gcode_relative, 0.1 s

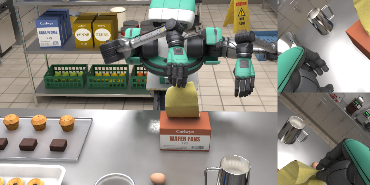R 582 33 292, 19 0 -98, 97 13 19, 0, tips 14 39 125, 21 52 126, 3 49 126, -13 47 122, -28 49 109. L 465 266 196, 0 -1 -100, -100 10 0, 27, tips 15 -26 124, 21 -67 125, 4 -68 125, -12 -69 122, -27 -71 110. Camera 1702 -12 872, -87 -9 -48, -8 100 -4

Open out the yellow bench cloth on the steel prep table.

T1 G91 G1 X8.7 Y-14.1 Z12.2 A0.8 B-1.7 C2.8 S0.6
T2 G91 G1 X0.0 Y0.0 Z0.0 A0.0 B0.0 C0.0 S27.1
